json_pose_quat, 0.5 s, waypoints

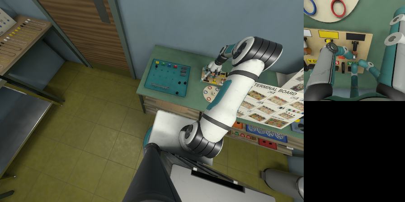R 679 -132 45, 0 0 -100, 76 64 0, 22, tips 0 -19 132, 113 -36 129, 11 15 132, -11 15 132, -112 -36 130. Base. Camera -3 202 818, 35 10 -93, 28 -96 0
{"arm": {"position": [0.679, -0.132, 0.045], "rotation": [0.002, 0.421, 0.907, -0.001], "gripper": 0.022, "thumb": [0.000, -0.019, 0.132], "index": [0.113, -0.036, 0.129], "middle": [0.011, 0.015, 0.132], "ring": [-0.011, 0.015, 0.132], "little": [-0.112, -0.036, 0.130]}, "base": [0.000, 0.000, 0.000]}

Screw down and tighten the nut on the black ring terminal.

{"arm": {"position": [0.679, -0.132, 0.029], "rotation": [-0.003, 0.425, 0.905, -0.001], "gripper": 0.021, "thumb": [0.000, -0.018, 0.132], "middle": [0.010, 0.014, 0.132], "ring": [-0.010, 0.014, 0.132], "little": [-0.114, -0.037, 0.128]}}
